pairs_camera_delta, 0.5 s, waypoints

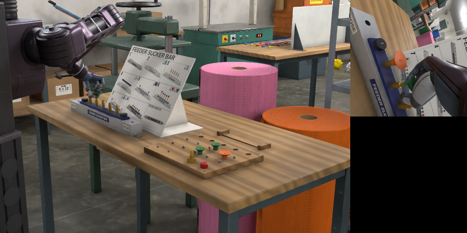R -300 -75 1978, 36 93 12, 49 -30 82, 5, tips 15 25 91, 15 47 92, 6 37 55, -8 35 50, -19 34 44. Base. Camera 550, 0 -96 -27

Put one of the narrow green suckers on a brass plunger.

position x=+0 y=+5 z=+1 rotation rx=-0.6 ry=+0.1 rz=-0.4 grip=-5 thumb thumb_x=-1 thumb_y=+5 thumb_z=-2 index index_x=+1 index_y=-6 index_z=-4 middle middle_x=+0 middle_y=+0 middle_z=+0 ring ring_x=+0 ring_y=+0 ring_z=+0 little little_x=+1 little_y=+0 little_z=+1 | base forward=+0 left=+0 turn_left=+0.0
